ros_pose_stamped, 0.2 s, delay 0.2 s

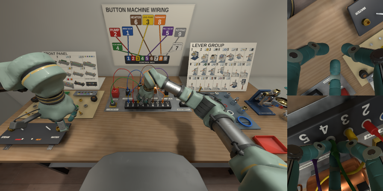R 599 4 57, 30 20 -93, 71 60 35, 8, tips 0 -15 145, 10 6 145, -9 4 145. L 330 310 200, 5 29 -96, -2 96 29, 23, tips 0 20 146, 17 -10 147, -17 -10 146. Base. Head 0 42. Camera 108 1 549, 74 0 -68, 0 -100 0
right_pose: {position: {x: 0.5993, y: 0.0044, z: 0.0572}, orientation: {x: 0.418, y: 0.890, z: 0.155, w: 0.095}}
right_gripper: {position: 0.0080}
right_thumb: {thumb_x: 0.0000, thumb_y: -0.0149, thumb_z: 0.1450}
right_index: {index_x: 0.0097, index_y: 0.0057, index_z: 0.1448}
right_middle: {middle_x: -0.0088, middle_y: 0.0044, middle_z: 0.1450}
left_pose: {position: {x: 0.3298, y: 0.3097, z: 0.2001}, orientation: {x: -0.005, y: 0.989, z: 0.148, w: 0.025}}
left_gripper: {position: 0.0232}
left_thumb: {thumb_x: 0.0000, thumb_y: 0.0198, thumb_z: 0.1460}
left_index: {index_x: 0.0167, index_y: -0.0097, index_z: 0.1465}
left_middle: {middle_x: -0.0170, middle_y: -0.0098, middle_z: 0.1464}
base: {forward: 0.0000, left: 0.0000, turn_left: 0.000}
head: {pan: -0.001, tilt: 0.741}

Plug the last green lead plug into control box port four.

right_pose: {position: {x: 0.5991, y: 0.0043, z: 0.0479}, orientation: {x: 0.418, y: 0.891, z: 0.153, w: 0.093}}
right_gripper: {position: 0.0000}
right_thumb: {thumb_x: 0.0000, thumb_y: -0.0055, thumb_z: 0.1406}
right_index: {index_x: -0.0035, index_y: -0.0018, index_z: 0.1374}
right_middle: {middle_x: 0.0050, middle_y: -0.0031, middle_z: 0.1367}
left_pose: {position: {x: 0.3304, y: 0.3098, z: 0.1998}, orientation: {x: -0.005, y: 0.989, z: 0.148, w: 0.025}}
left_gripper: {position: 0.0236}
left_thumb: {thumb_x: 0.0000, thumb_y: 0.0199, thumb_z: 0.1460}
left_index: {index_x: 0.0161, index_y: -0.0102, index_z: 0.1462}
left_middle: {middle_x: -0.0163, middle_y: -0.0100, middle_z: 0.1458}
base: {forward: 0.0001, left: -0.0001, turn_left: 0.000}
head: {pan: -0.003, tilt: 0.741}
